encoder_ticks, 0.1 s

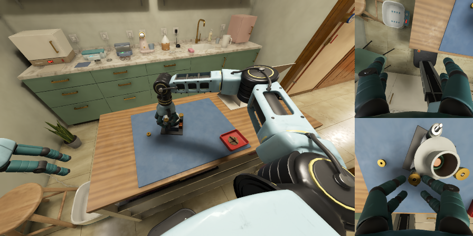R joints 97 42 -103 94 -86 80 -31, 505 -184 117, 1 0 -100, -13 -99 0, 30, tips 18 -23 131, 19 23 131, -19 22 131, -19 -22 131. L joints 131 62 -104 125 -62 98 -28, 352 213 296, 0 0 -100, 0 -100 0, 112, tips 19 66 131, 19 -66 131, -19 -66 131, -19 66 131. Torso joints 737. Base. Head -28 47. Camera 124 -38 577, 60 -33 -73, -47 -88 0
3150,2529,871,3121,1071,2963,1692,30,18,-23,131,19,23,131,-19,22,131,-19,-22,131,3539,2759,870,3470,1348,3167,1734,112,19,66,131,19,-66,131,-19,-66,131,-19,66,131,737,0,0,2048,1726,2577

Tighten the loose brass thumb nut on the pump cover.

3149,2530,872,3121,1071,2964,1684,29,18,-23,131,19,23,131,-19,22,132,-19,-22,131,3539,2758,870,3470,1348,3167,1734,112,19,66,131,19,-66,131,-19,-66,131,-19,66,131,737,0,0,2048,1728,2578
